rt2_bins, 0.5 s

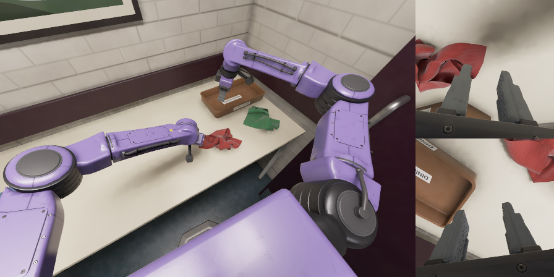R 600 -343 232, 22 2 -98, -74 66 -15, 44. L 502 -159 88, 34 -27 -90, 64 77 1, 35. Base. Head -26 54. Camera 116 -32 677, 52 -25 -81, -44 -90 0

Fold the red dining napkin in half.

0 134 125 128 128 121 128 134 137 102 89 121 119 128 161 128 128 128 128 128
